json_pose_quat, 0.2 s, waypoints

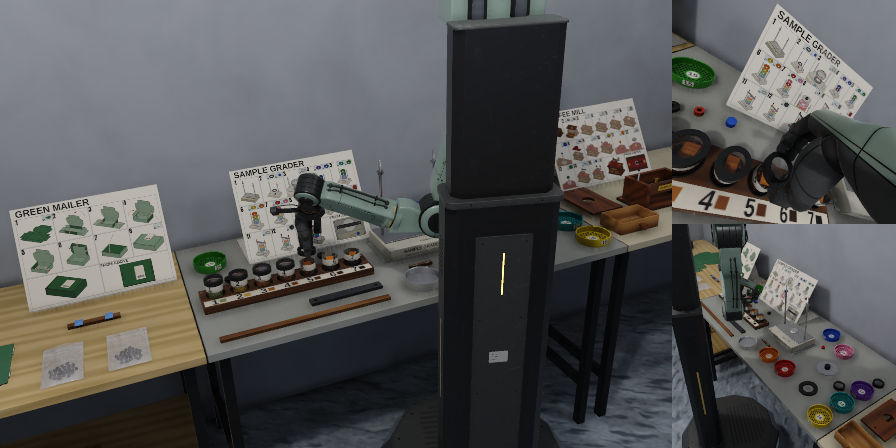R 234 454 109, 1 0 -100, 100 3 1, 47, tips 18 22 148, 32 88 150, 8 88 150, -14 52 67. Base. Camera -1434 398 957, 91 -2 -42, -5 -100 -6
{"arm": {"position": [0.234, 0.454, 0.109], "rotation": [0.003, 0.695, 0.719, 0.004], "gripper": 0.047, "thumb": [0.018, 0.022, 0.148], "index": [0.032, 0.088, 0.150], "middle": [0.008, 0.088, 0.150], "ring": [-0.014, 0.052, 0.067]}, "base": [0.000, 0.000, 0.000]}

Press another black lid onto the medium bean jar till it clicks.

{"arm": {"position": [0.234, 0.453, 0.093], "rotation": [-0.001, 0.693, 0.721, -0.001], "gripper": 0.033, "thumb": [0.019, 0.037, 0.146], "index": [0.030, 0.080, 0.149], "middle": [0.008, 0.081, 0.149]}}
